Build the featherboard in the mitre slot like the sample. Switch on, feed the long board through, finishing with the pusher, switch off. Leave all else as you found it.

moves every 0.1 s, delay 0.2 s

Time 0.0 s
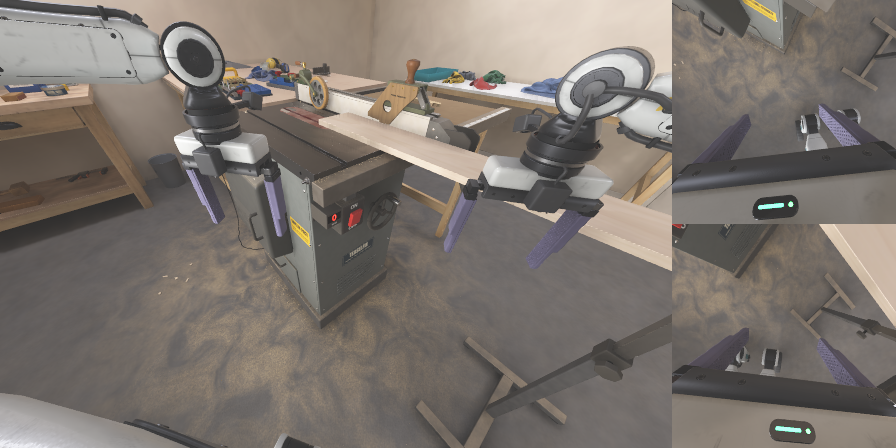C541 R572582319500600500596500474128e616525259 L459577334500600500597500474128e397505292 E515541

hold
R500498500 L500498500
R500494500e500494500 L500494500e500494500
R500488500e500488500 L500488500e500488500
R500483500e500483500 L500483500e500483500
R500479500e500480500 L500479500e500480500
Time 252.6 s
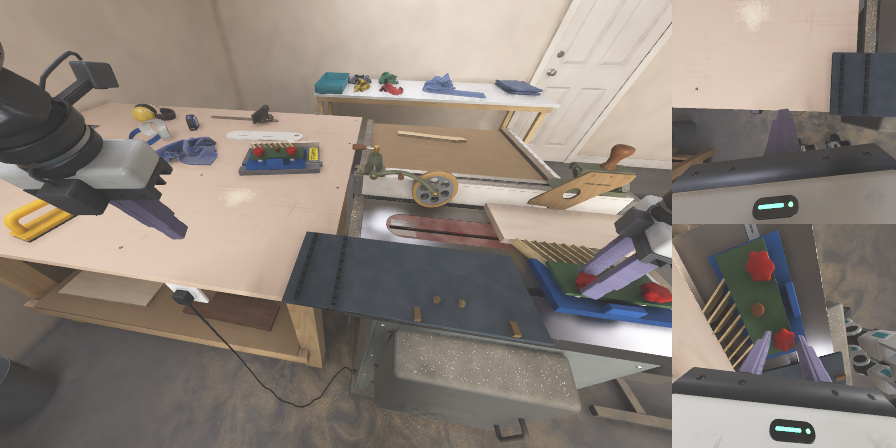C544 R629604312500600500443500418047e639546238 L438571315500595531600499500000e375534262 E500544

R500499500500442500500
R500500500500442499500
R500501500500441499500
R500500500500441500500
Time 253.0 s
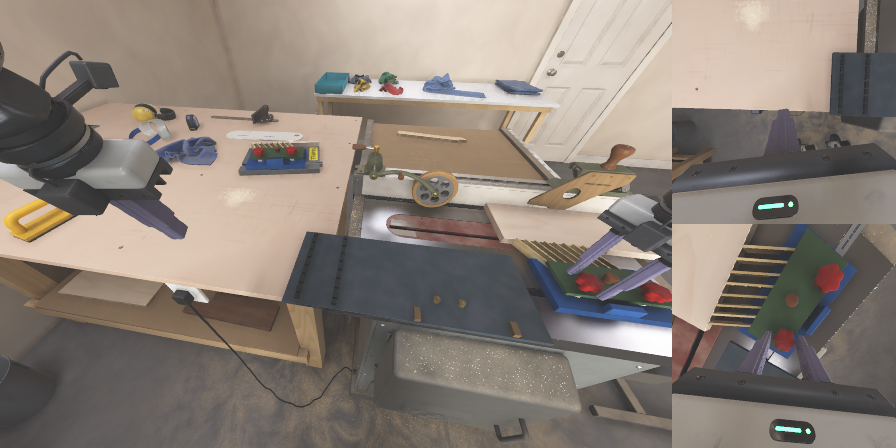C544 R629604312500600500528500404047e639546237 L438571315500595531600499500000e375534262 E500544

R500500500500442500500
R500500500500442500500
R500500500500442500500
R500500500500441500500
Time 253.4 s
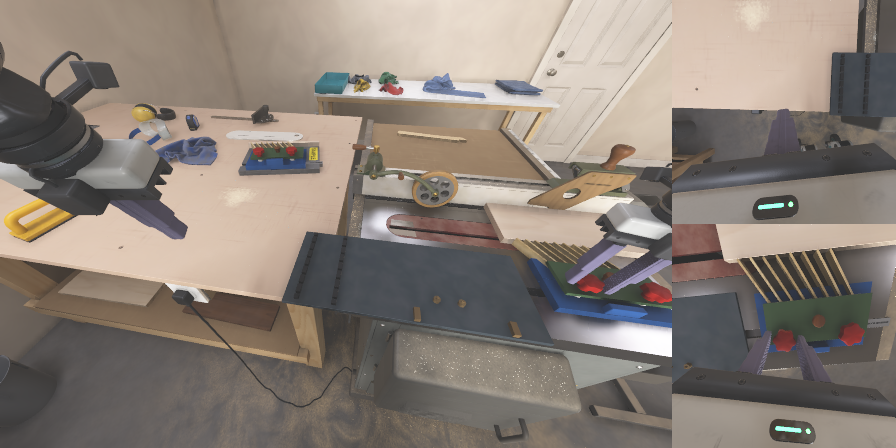C544 R629604312500600500592500461047e639546237 L438571315500595531600499500000e375534262 E500544

R500501500500441499500
R500501500500442499500
R500500500500442500500
R500500500500441500500
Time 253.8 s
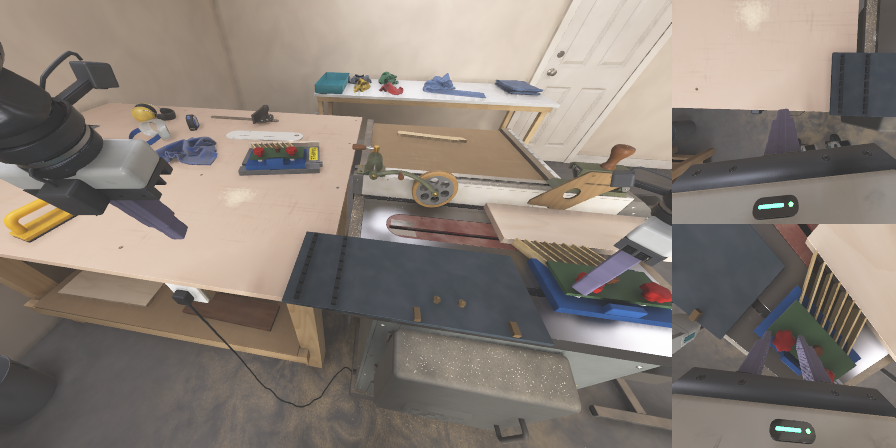C544 R629604312500600500583500556047e639546237 L438571315500595531600499500000e375534262 E500544

R500500500500441500500
R500500500500442500500
R500500500500442500500
R500500500500442500500e501497499
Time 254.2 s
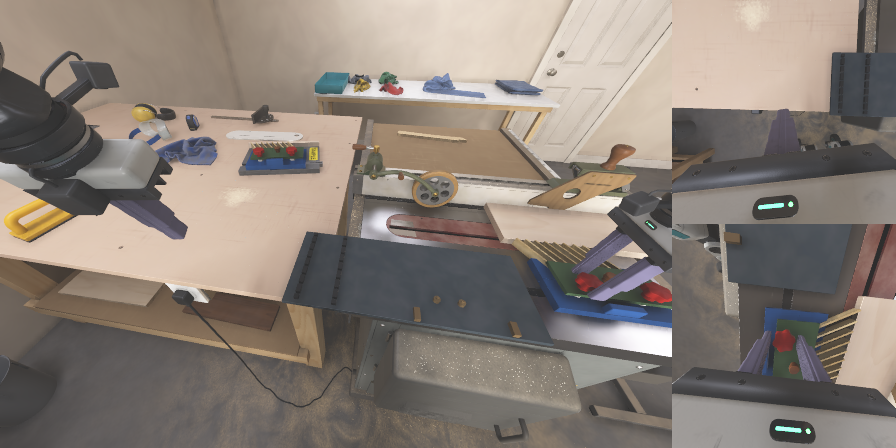C544 R629604312500600500520500598047e639546238 L438571315500595531600499500000e375534262 E500544

R500500501500441500500
R500500501501441500500
R500501500500442500500
R500500499500446500500
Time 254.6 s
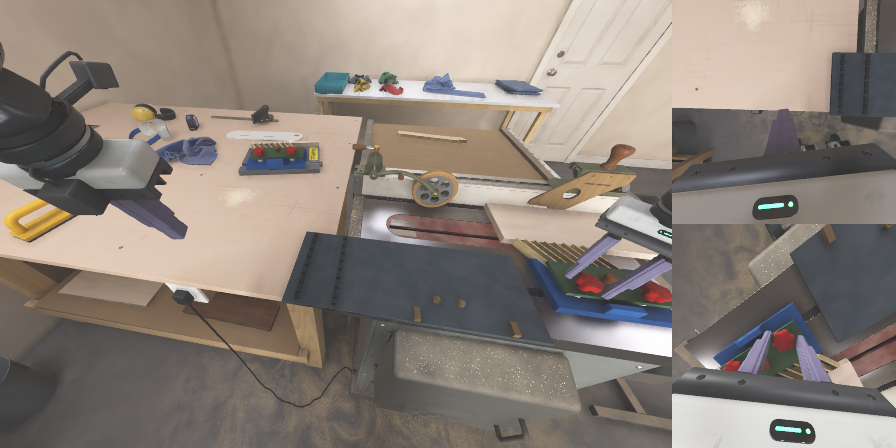C544 R629604312500600500437500578047e639546238 L438571315500595531600499500000e375534262 E500544

R500500500500466500500
R500500500500488500500
hold
hold
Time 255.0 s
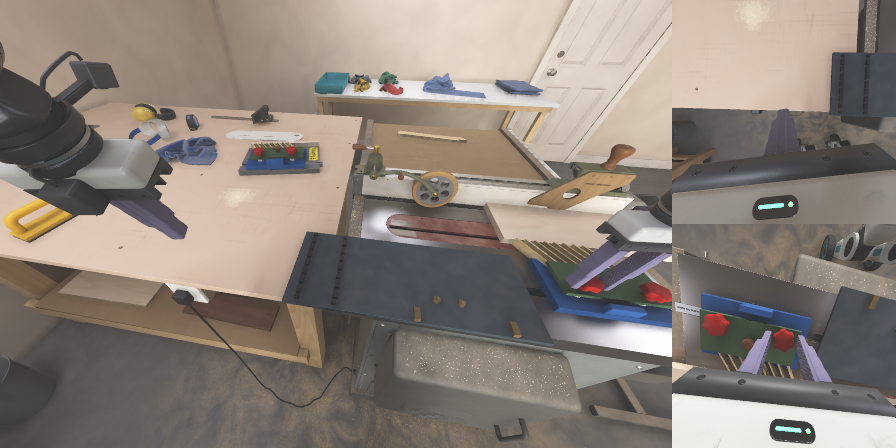C544 R629605312500600500400500505047e639546238 L438571315500595531600499500000e375534262 E500544

R500500500500504500460
R500500500500511500460
R500500500500530500460
R500500500500549500460
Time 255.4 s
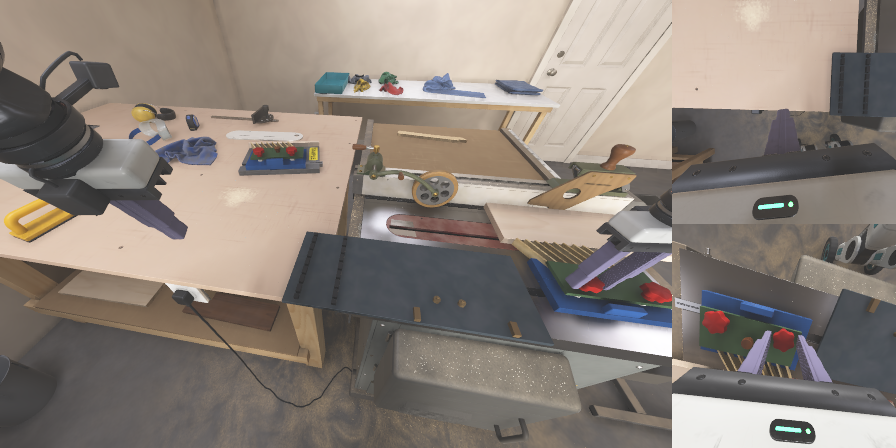C544 R629605312500600500400500505047e639546238 L438571315500595531600499500000e375534262 E500544

R500500500500557500490
R499500500500558500490
R499500500500559500490
R499500500500559500500
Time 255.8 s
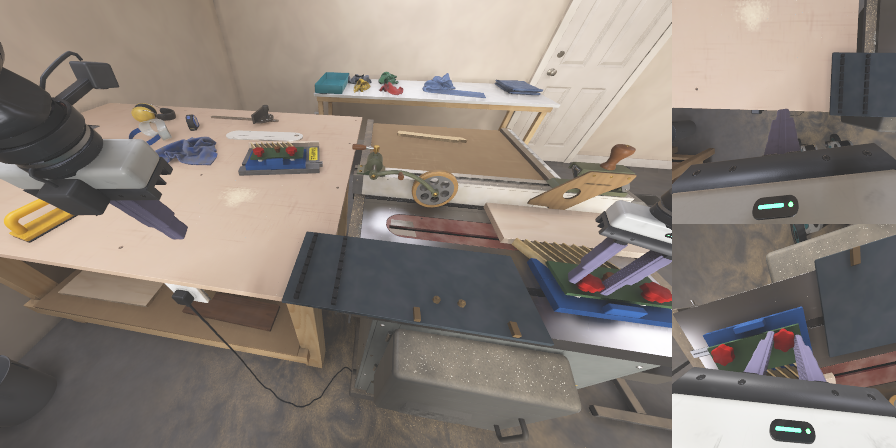C544 R629605312500600500422500563037e639546238 L438571315500595531600499500000e375534262 E500544

R499500500500558500500
R499500500500558500500
R499500500500559500500
R499500500500559500500
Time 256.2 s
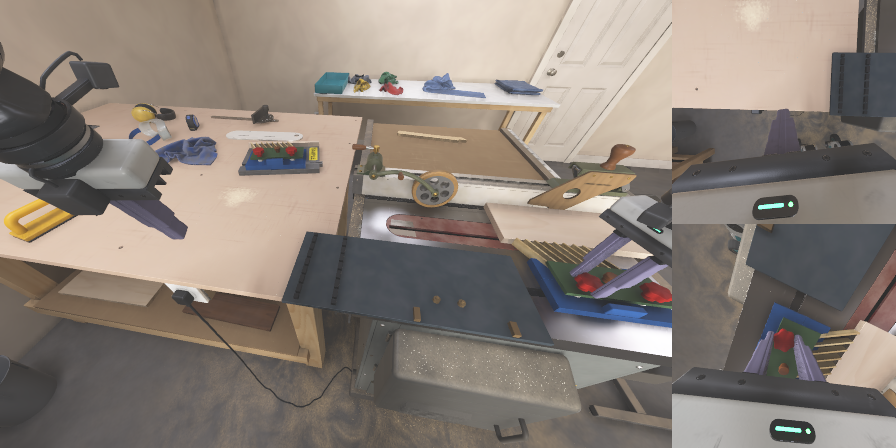C544 R629605312500600500500500600037e639546238 L438571315500595531600499500000e375534262 E500544

R499500500500558500500e501497499
R499500501500558500500
R499499501500559500500
R500499501500559500500
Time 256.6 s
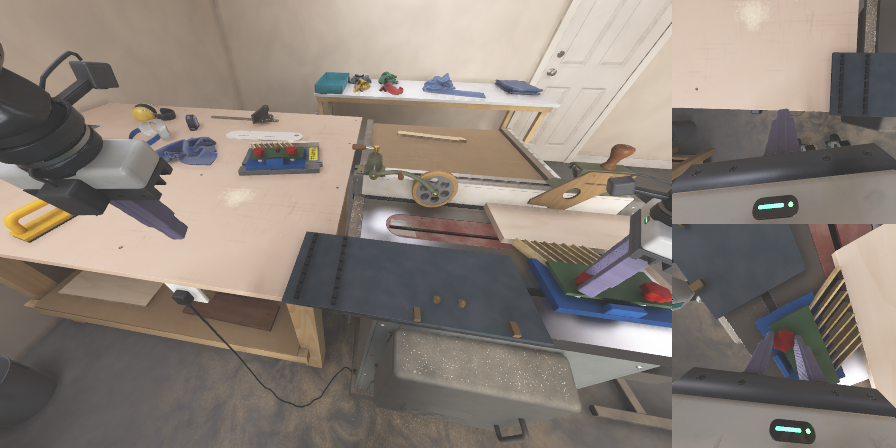C544 R629605311500600500577500564037e639546237 L438571315500595531600499500000e375534262 E500544

R500499501500559500500
R500499500500559500500
R500499500500558500500
R500499500500558500500
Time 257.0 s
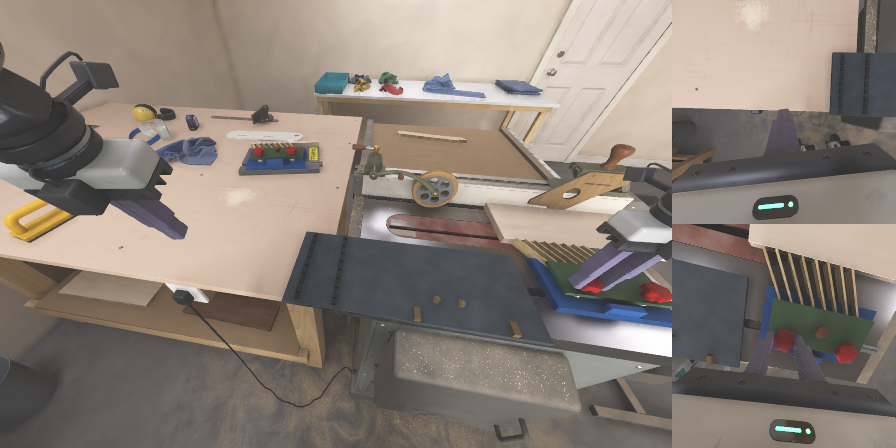C544 R629605312500600500600500491037e639546238 L438571315500595531600499500000e375534262 E500544

R500499500500559500500
R500499500500559500500
R500499500500559500500
R500499500500559500500
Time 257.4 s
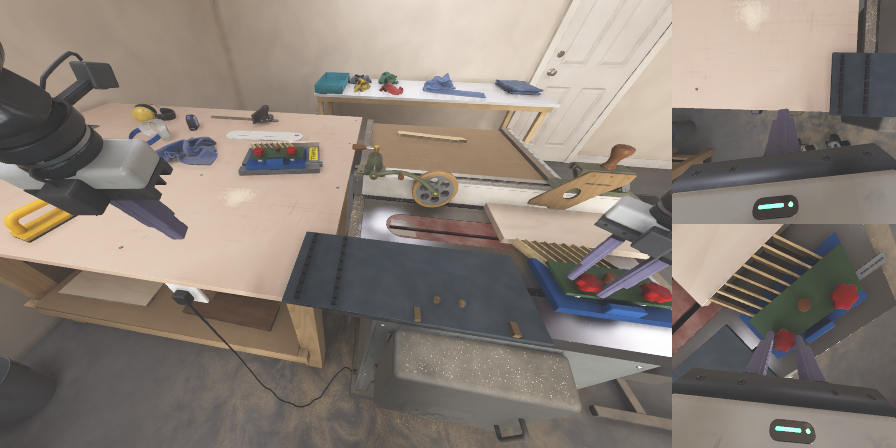C544 R629605312500600500547500412037e639546237 L438571315500595531600499500000e375534262 E500544

R500499500500559500500
R500499500500558500500
R500499500500558500500
R500499500500555500500
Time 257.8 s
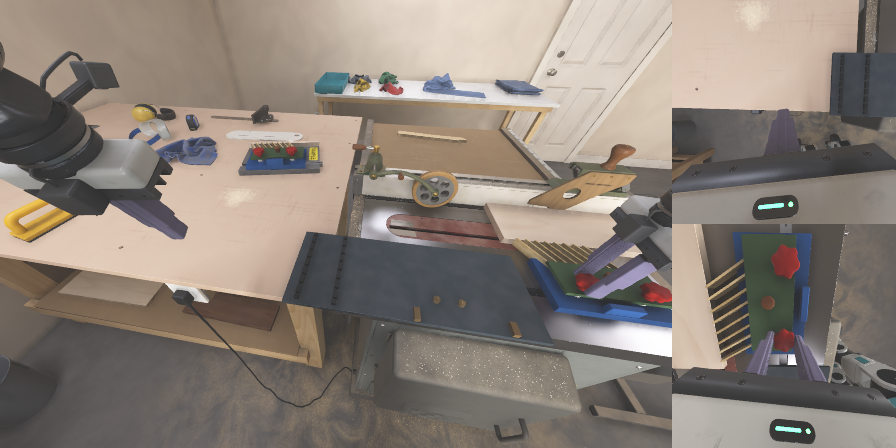C544 R629605312500600500461500408037e639546238 L438571315500595531600499500000e375534262 E500544

R500499500500535500500
hold
hold
hold
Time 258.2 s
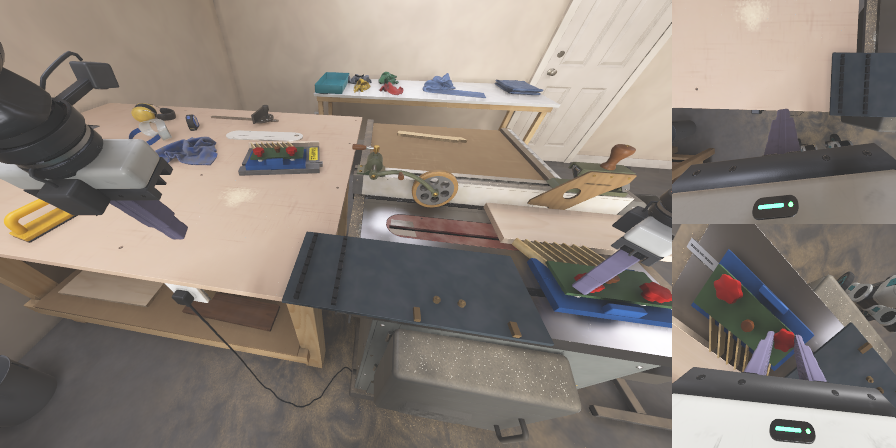C544 R629605312500600500409500458037e639547238 L438571315500595531600499500000e375534262 E500544

hold
hold
R500498499
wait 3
R499498500500497500510
R499498500500489500500e501496500
R500498500500470500500
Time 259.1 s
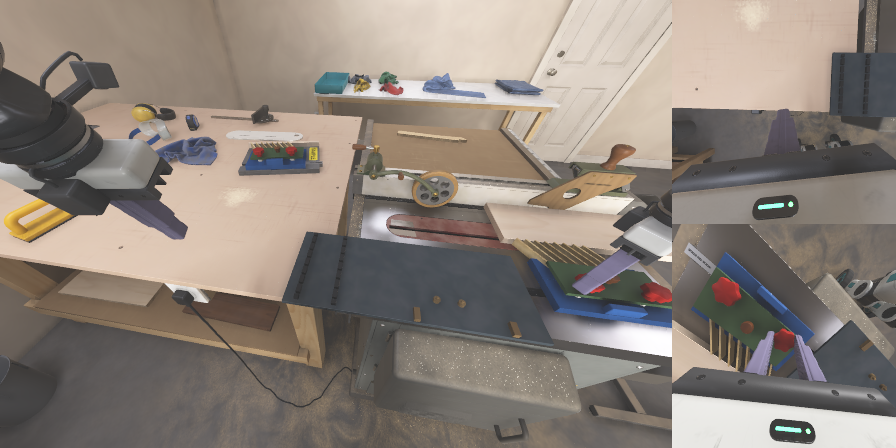C544 R629605311500600500409500458037e639546237 L438571315500595531600499500000e374534262 E500544

R500499499500452500500
R500501499500443500500
R500501500500441500500
R500500500500442500500
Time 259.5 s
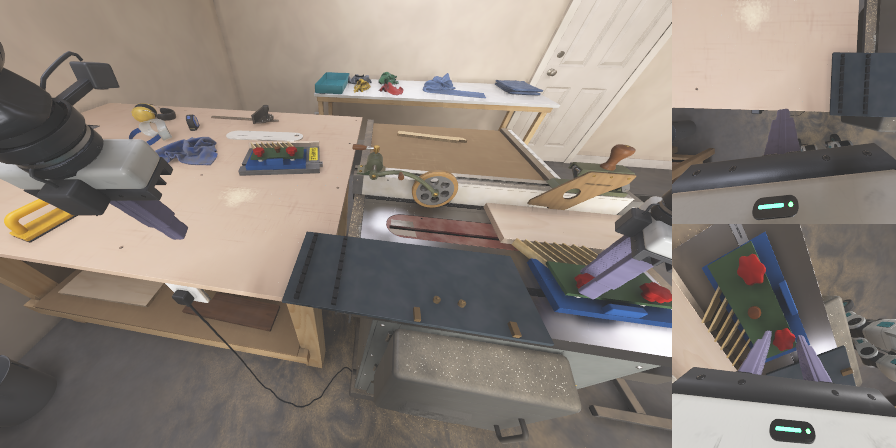C544 R629604312500600500443500418047e639545237 L438571315500595531600499500000e375534262 E500544

R500500500500442500500
R500500500500441500500
R500500500500441499500
R500500500500442499500
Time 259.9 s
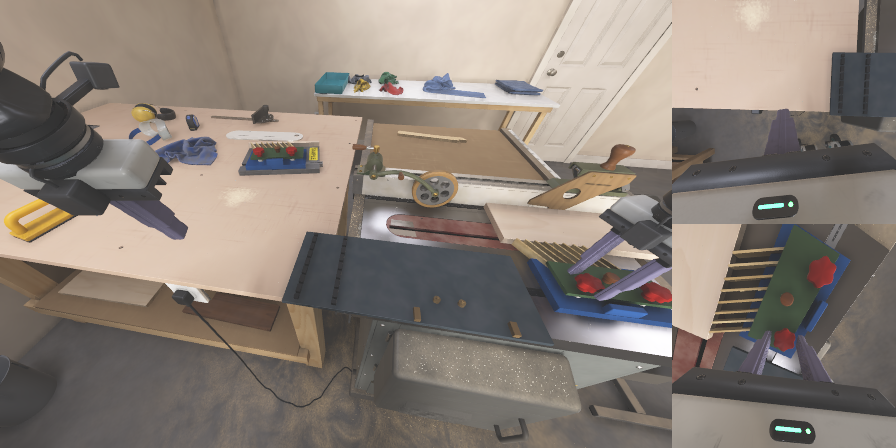C544 R629604312500600501528501404047e639545237 L438571315500595531600499500000e375534262 E500544

R500500500500442500500
R500500500499441500500
R500500500500441499500
R500500500500442500500
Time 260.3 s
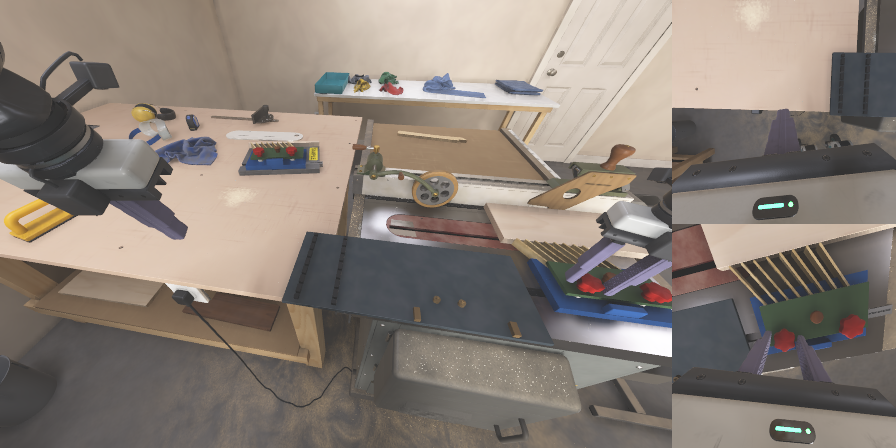C544 R629604312500600500592501461047e639546237 L438571315500595531600499500000e375534262 E500544

R500500500500442500500
R500501500500441500500
R500501500500441500500
R500500500500442500500
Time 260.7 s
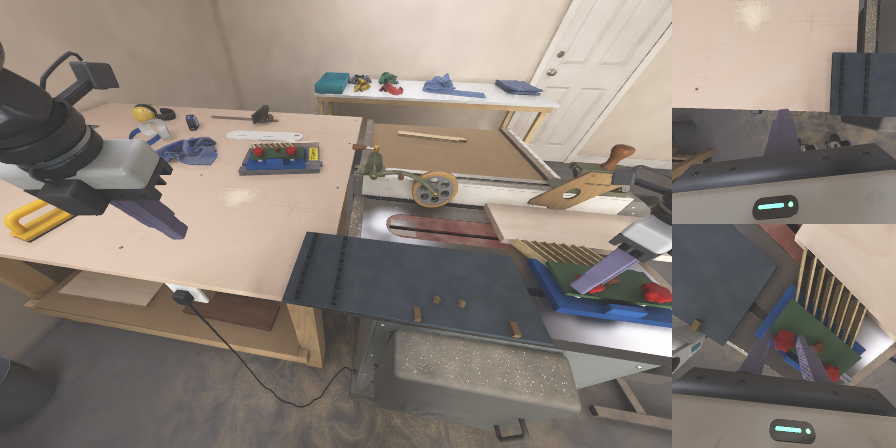C544 R629604312500600500589500546047e639546238 L438571315500595531600499500000e375534262 E500544

R500499500500442499500
R500500500500441499500
R500500500500441500500
R500500500500442500500e501496499
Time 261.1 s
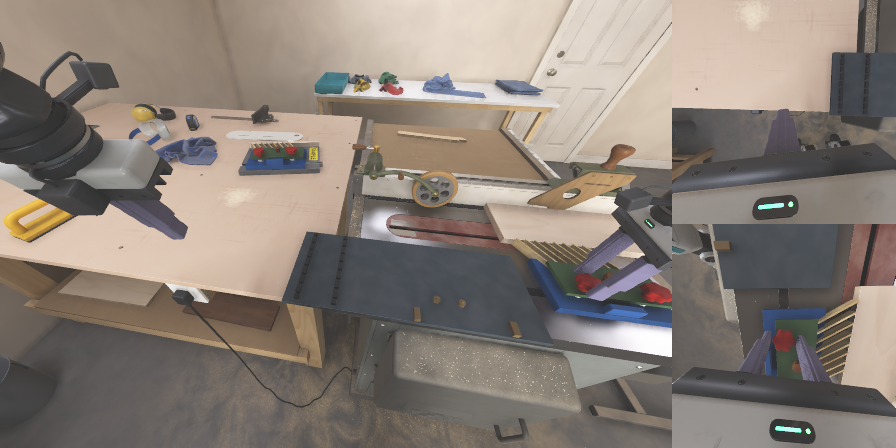C544 R629604311500600500520500598047e639546238 L438571315500595531600499500000e375534262 E500544

R500500500500442500500
R500500500500441500500
R500500500500441500500
R500500500500442500500
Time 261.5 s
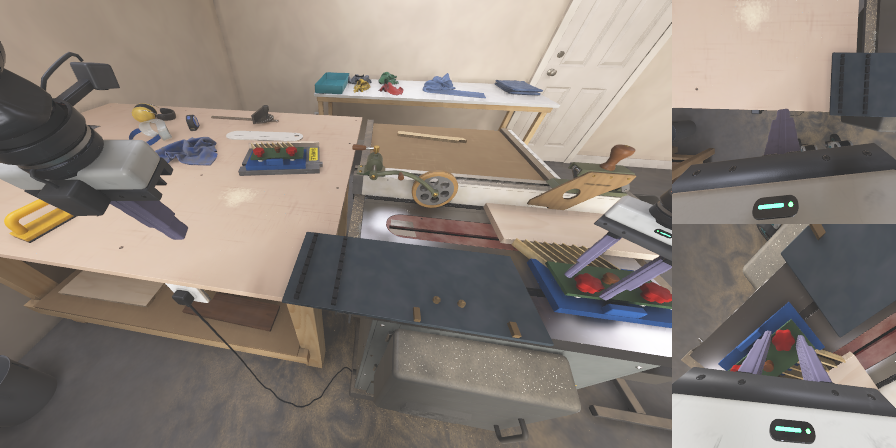C544 R629605312500600500437500578047e639546238 L438572315500595531600499500000e375534262 E500544

R500500500500446500500
R500500500500466500500
R500500500500488500500
hold
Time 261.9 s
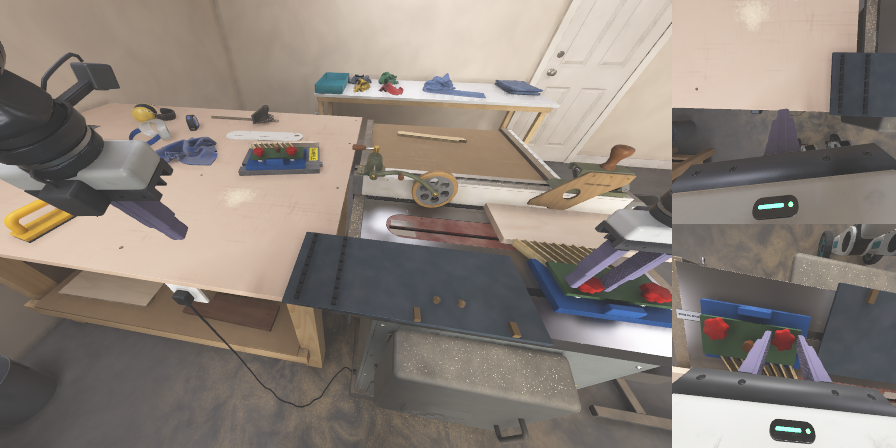C544 R629605312500600500400500507047e639546238 L438572315500595531600499500000e375534262 E500544

hold
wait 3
R501501500
hold
hold
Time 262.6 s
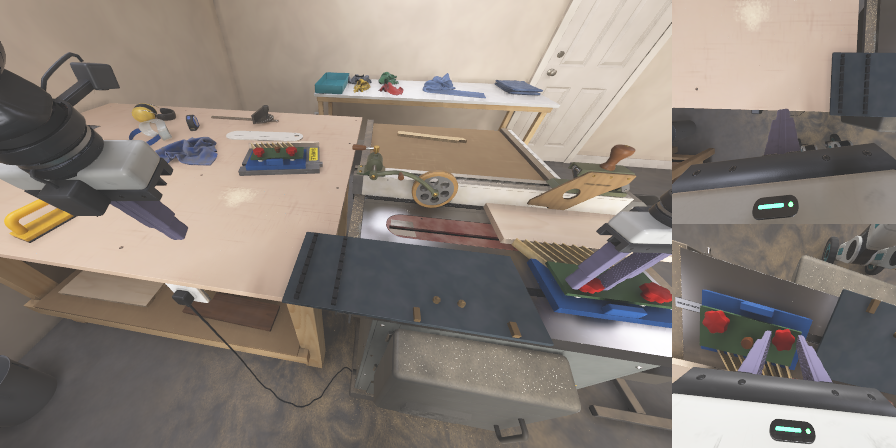C544 R629605312500600500400500503047e639546237 L438572315500595531600499500000e375534262 E500544

hold
R500500500500504500460
R500500500500511500460
R500500500500529500460
R500500500500548500500
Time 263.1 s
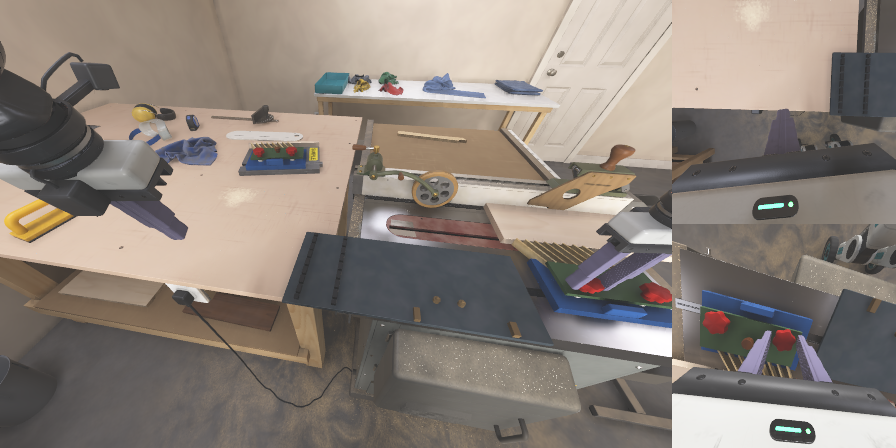C544 R629605312500600500400500504047e639546237 L438572315500595531600499500000e375534262 E500544

R500500500500557500490
R500500500500559500490
R499500500500559500490
R499500500500558500500
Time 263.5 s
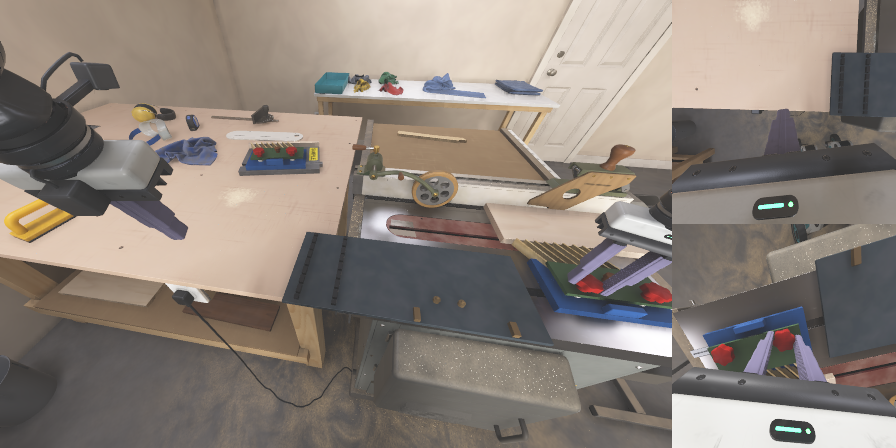C544 R629605312500600500422500563038e639546238 L438572315500595531600499500000e375534262 E500544

R499500500500558500500
R499499500501559500500
R499499500501559500500
R500499501500558500500
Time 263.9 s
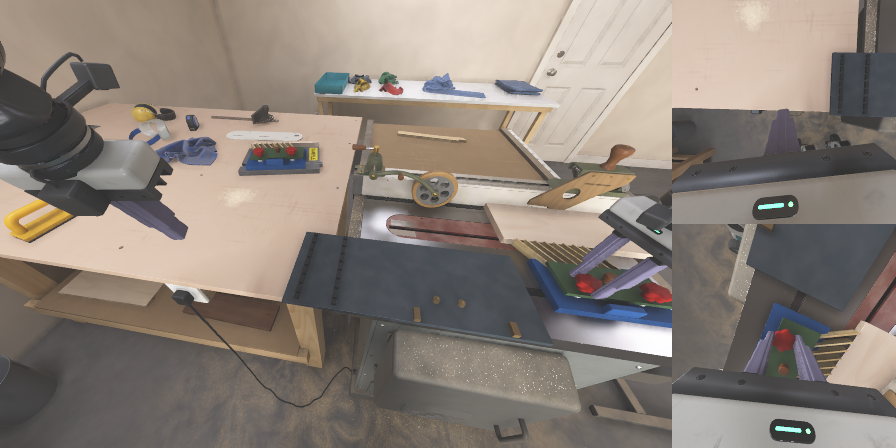C544 R629605311500600500500500600038e639546238 L438572315500595531600499500000e374534262 E500544

R500499501501558500500
R500499500501559500500
R500499500500559500500e501497499
R500499500500559500500
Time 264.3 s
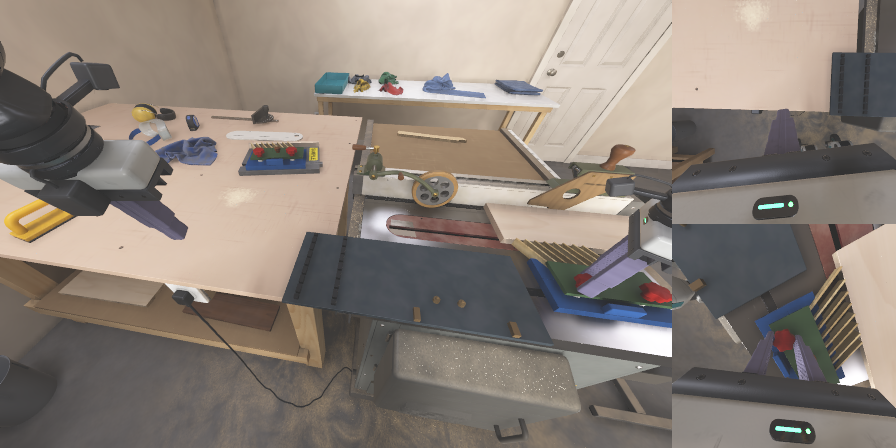C544 R629605311500600500577500564038e639547238 L438572315500595531600499500000e375534262 E500544

R500499500500559500500
R500499500500558500500
R500499500500558500500
R500499500500559500500
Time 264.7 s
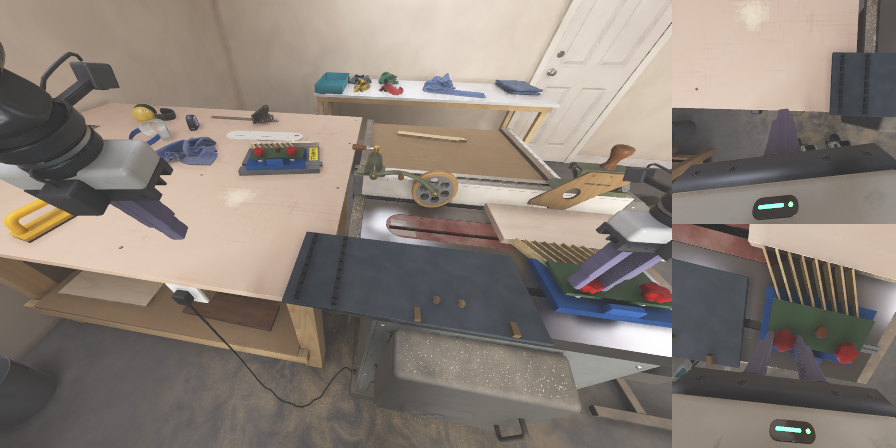C544 R629605311500600500598500480038e639546237 L438571315500595531600499500000e375534262 E500544

R500499500500559500500
R500499500500559500500
R500499500500559500500
R500499500500558500500
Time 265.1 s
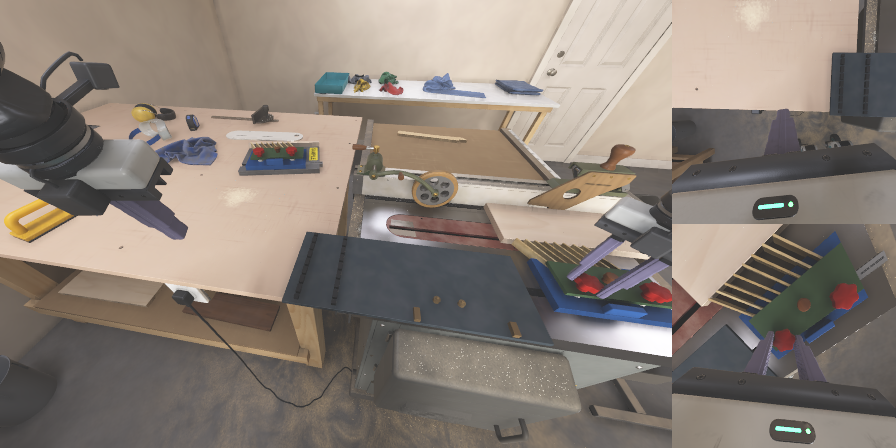C544 R629605311500600500556500417038e639546237 L438571315500595531600499500000e375534262 E500544

R500499500500558500500
R500499500500559500500
R500499500500559500500
R500499500500555500500
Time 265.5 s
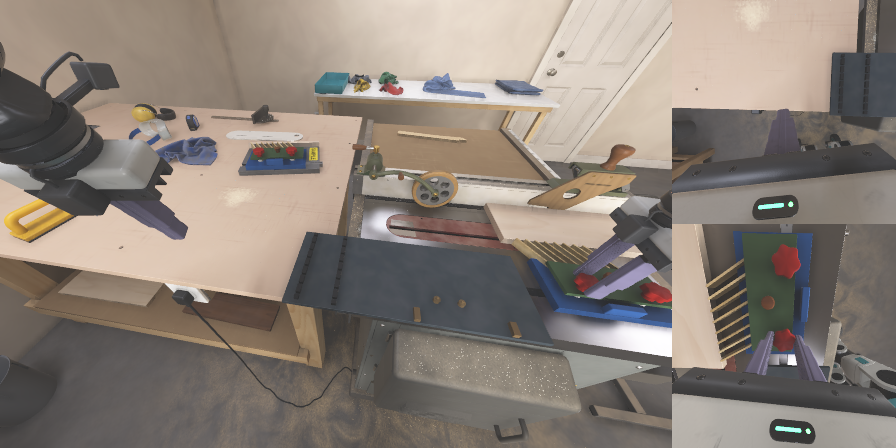C544 R629605312500600500462500408038e639546237 L438571315500595531600499500000e375534262 E500544

R500499500500534500500
R500499500500512500500
hold
hold
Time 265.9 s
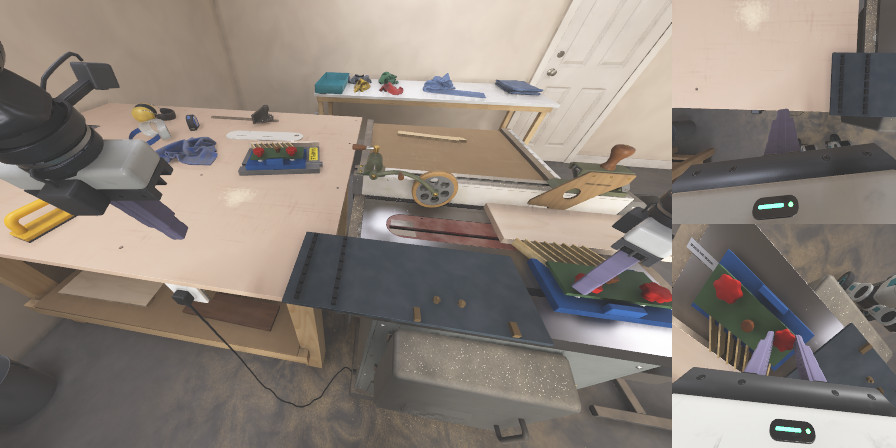C544 R629605312500600500411500455038e639546237 L438571315500595531600499500000e375534262 E500544

hold
hold
R500498500
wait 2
R500498500500496500510
R500498500500489500509
R500498500500470500500e501496501
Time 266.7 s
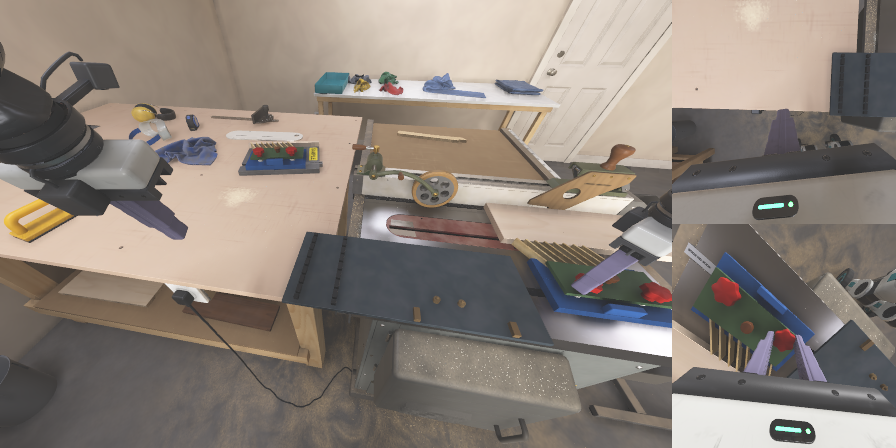C544 R629605312500600500409500458038e639547237 L438571315500595531600499500000e374534262 E500544

R499499499500451500500
R500500499500443500500
R500501499499442500500
R500500500499442500500
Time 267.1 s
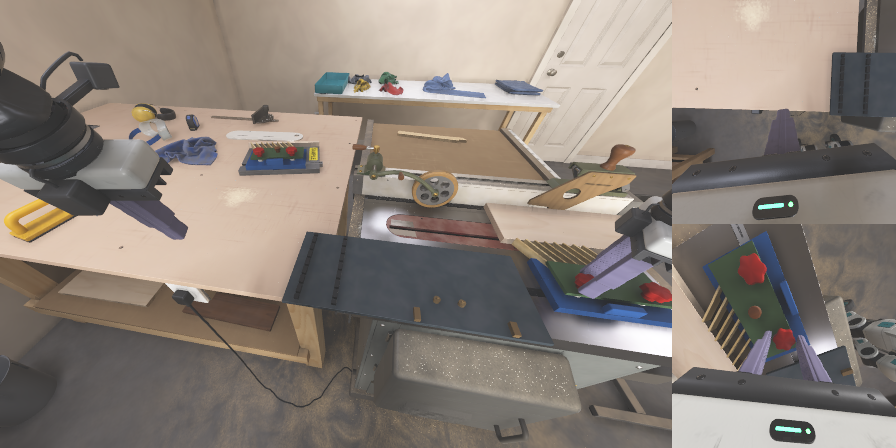C544 R629604312500600501435501424047e639545237 L438571315500595531600499500000e375534262 E500544

R500500500500441500500
R500500500500441500500
R500500500500441500500
R500500500500441500500
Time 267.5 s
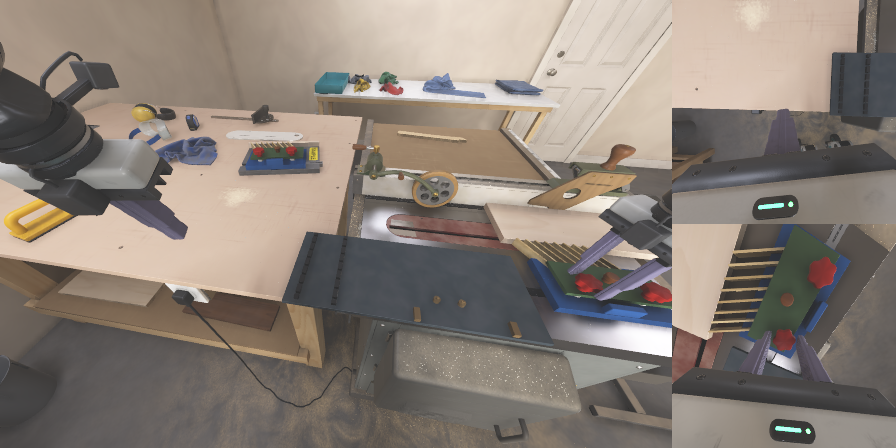C544 R629604312500600500528500404047e639546238 L438571315500595531600499500000e375534262 E500544

R500500500500442500500
R500500500500442499500
R500500500500441500500
R500500500500441500500
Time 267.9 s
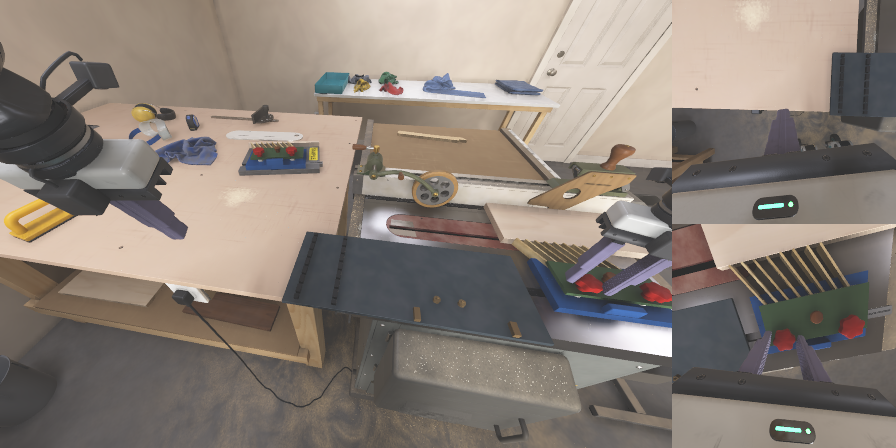C544 R629604312500600500592500461047e639546238 L438571315500595531600499500000e375534262 E500544

R500500500500442500500
R500500500500442500500
R500500500500441500500
R500501500500441500500
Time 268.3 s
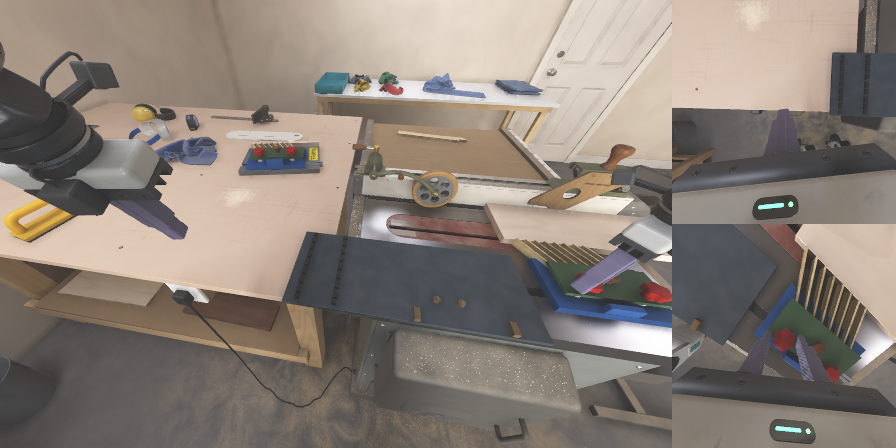C544 R629604312500600500589500547047e639546238 L438571315500595531600499500000e375534262 E500544

R500500500500441500500
R500500500500442500500
R500500500501442500500
R500500500501441500500
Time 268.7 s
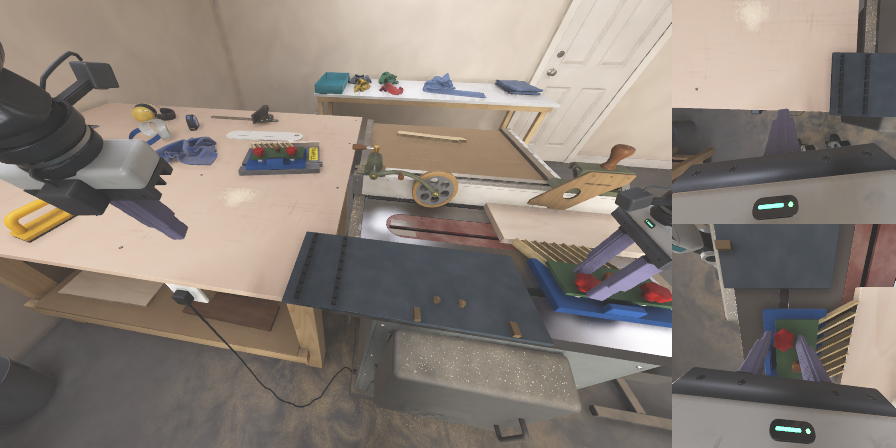C544 R629604312500600500519500598047e639546238 L438571315500595531600499500000e375534262 E500544

R500500500500441500500e501497500
R500500500500442499500
R500499500500442500500
R500500499500441500500
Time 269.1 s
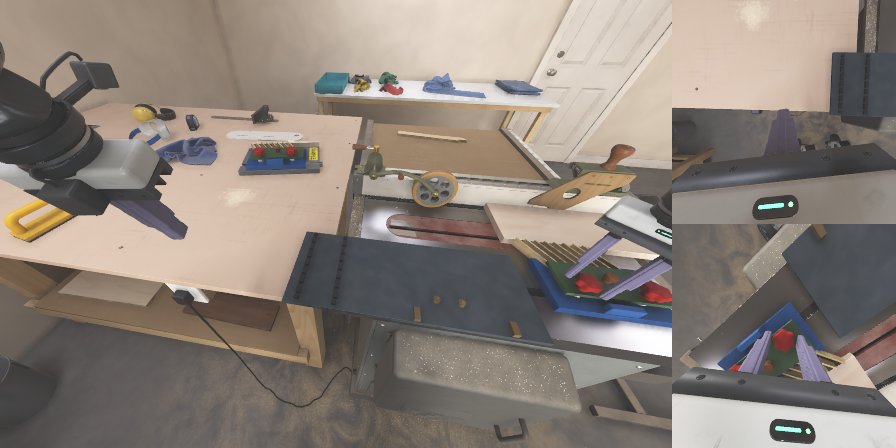C544 R629605312500600500445500584047e639546238 L438571315500595531600499500000e375534262 E500544

R500500500500445500500
R500500500500466500500
hold
hold
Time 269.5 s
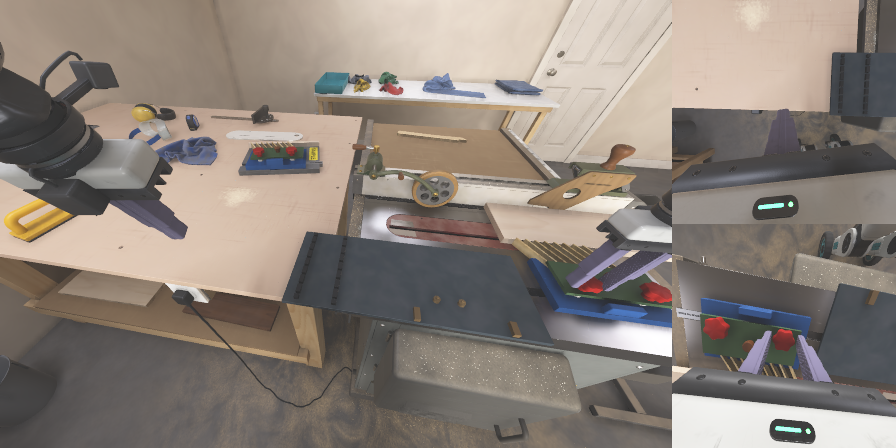C544 R629604312500600500400500506047e639545237 L438571315500595531600499500000e375534262 E500544

R501500500500500500500
hold
R500500500
hold
